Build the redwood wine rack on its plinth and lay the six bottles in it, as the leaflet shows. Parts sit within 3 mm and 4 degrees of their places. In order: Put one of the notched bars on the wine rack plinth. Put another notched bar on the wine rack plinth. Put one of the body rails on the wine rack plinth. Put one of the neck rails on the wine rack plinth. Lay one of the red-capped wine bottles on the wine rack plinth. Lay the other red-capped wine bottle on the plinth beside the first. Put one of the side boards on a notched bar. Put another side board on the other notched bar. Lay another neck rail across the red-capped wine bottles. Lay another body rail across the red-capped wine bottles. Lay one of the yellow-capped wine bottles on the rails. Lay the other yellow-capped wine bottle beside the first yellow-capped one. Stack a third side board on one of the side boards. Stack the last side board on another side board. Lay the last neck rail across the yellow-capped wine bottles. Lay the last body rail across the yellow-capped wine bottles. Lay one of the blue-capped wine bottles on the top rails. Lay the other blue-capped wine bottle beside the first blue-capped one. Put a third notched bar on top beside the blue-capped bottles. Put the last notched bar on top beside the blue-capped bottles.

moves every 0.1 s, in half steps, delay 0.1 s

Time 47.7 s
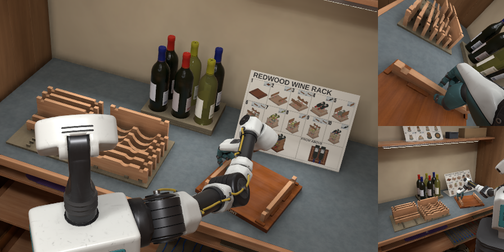C538 R567800587495600503419494559008t515530624i515562625m507544567r491540559l479539555e557748502

Ri500501500m500499504l500500502
Rt500501500r499500502
Rm500500502r499500502l500500502
Ri500499500m499501502l500500502
Rr500500502
Rr500500502
R498492496m500501501
R498478496
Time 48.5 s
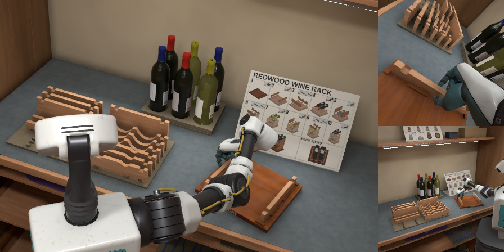C538 R567800587495600503419494559011t515528624i515566626m506543573r490540565l479539559e557748501

R496462495
R490454501500504500500
R480456508500508500500
R462464525499516497500
R442472543498526496500
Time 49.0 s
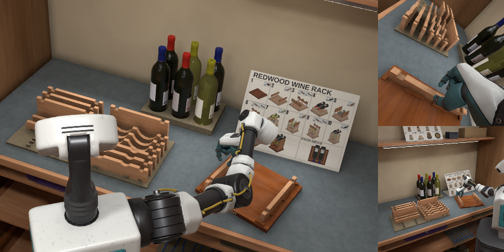C538 R566793588495600503421494561011t515528624i515565626m506544574r490540566l479539559e559747500

R422480558498534496500
R409484567498538496500
R403484562499540497500
R399482553499542497500
R396480541498542499500
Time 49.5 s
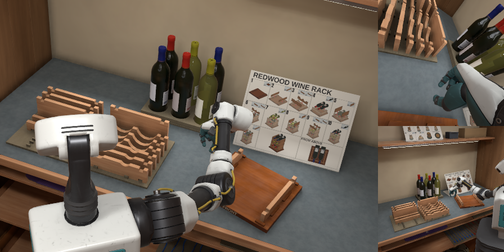C538 R548789601498600502439498579011t515528624i515565626m506544574r490540566l479539559e546752506

R389478532500542500500
R386476522500540500500
R386478515500540500500
R388480509500542500500
R388484505500542500500
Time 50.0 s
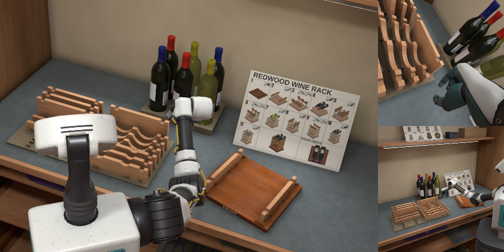C538 R523785609499600501469498595011t515528624i515565626m506544574r490540566l479539559e526759510

R391488501502542501500
R390494498503542499500
R395502495503542499500
R397506491502540497500
R404508489504538498500
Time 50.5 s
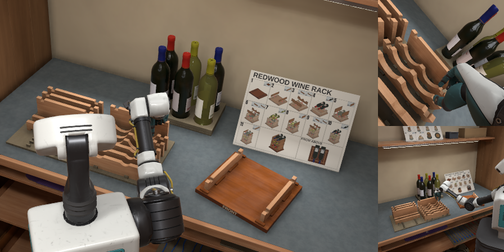C538 R497784610499600503503498600011t515528624i515565626m506544574r490540566l479539559e502763509

R410510487504536498500
R424512487504532498500
R443510488502526497500
R467506492
hold
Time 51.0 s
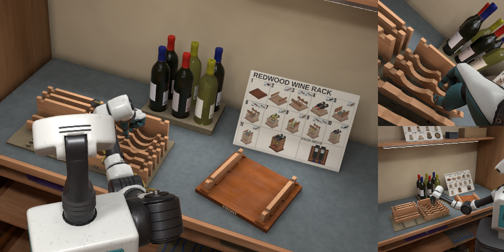C538 R477787608501600505531495595011t515528624i515565626m506544574r490540566l479539559e484761506

hold
hold
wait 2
R501498498
hold
hold
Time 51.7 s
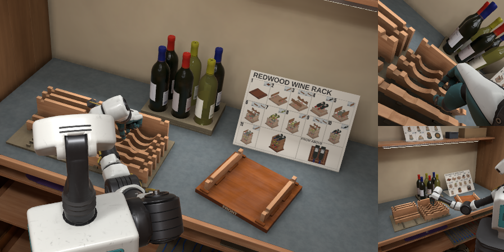C538 R476787608502600505533495594011t515528624i515565626m506544574r490540566l479539559e483761506

hold
R500506500
R502518501501502503500
R502528501
R500532500
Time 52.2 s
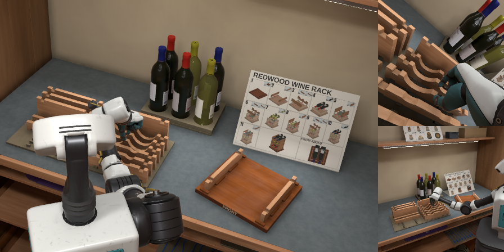C538 R476790608501600505533495594011t515528624i515565626m506544574r490540566l479539559e484761506

R499530497
R499528497
R499516497
hold
R499496497
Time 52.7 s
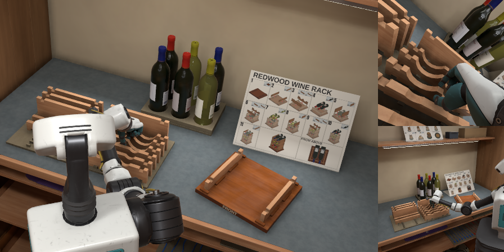C538 R476797608501600505534495594011t515528624i515565626m506544574r490540566l479539559e484763505

hold
hold
Rt500505500i500494500
hold
Rt500505500i500494500
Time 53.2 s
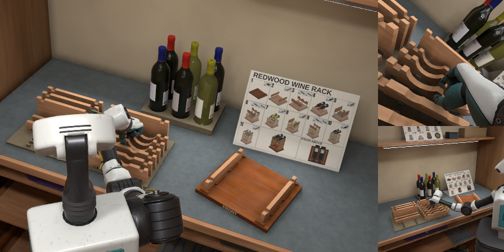C538 R477797608501600505534495594008t515530625i515563626m506544574r490540566l479539559e484763505

Rt500505500i501494500
Rt500501500i501494500
Rt501504498i501495498
Rt501509497i501492496m500500497r500501498l500500498
Rt501512496i501491496r500500497l501500497
